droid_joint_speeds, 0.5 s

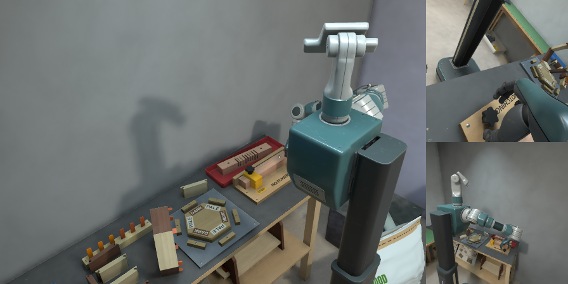R joints 41 65 -70 79 112 -76 -118, 388 -336 65, 0 0 -100, -47 88 0, 58, tips 15 10 125, 24 84 125, 7 83 125, -10 40 66, -22 39 59. Torso joints 811. Base. Camera -411 814 1186, 62 -52 -59, -67 -74 -5

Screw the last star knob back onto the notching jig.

[-0.03, -0.08, 0.00, -0.10, -0.02, 0.04, -0.02, 0.57, 0.000, 0.012, 0.000, 0.000, -0.016, 0.000, 0.000, -0.016, 0.000, 0.000, 0.000, 0.000, 0.000, 0.000, 0.000, 0.000, 0.000, 0.000, 0.000]
